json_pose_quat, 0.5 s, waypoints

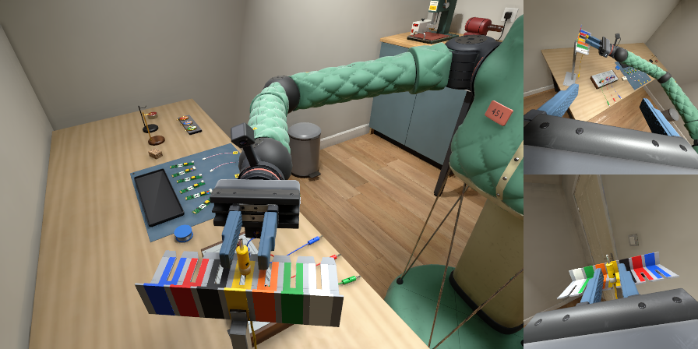R 871 252 1199, 39 91 12, 92 -40 0, 28. L 490 374 1367, 63 -56 -54, -54 -81 22, 110. Camera 905 470 1453, -21 -79 -58, -95 30 -6
{"right": {"position": [0.871, 0.252, 1.199], "rotation": [0.410, -0.554, -0.365, -0.626], "gripper": 0.028}, "left": {"position": [0.490, 0.374, 1.367], "rotation": [0.231, 0.853, -0.201, 0.422], "gripper": 0.110}}

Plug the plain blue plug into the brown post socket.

{"right": {"position": [0.866, 0.239, 1.201]}}
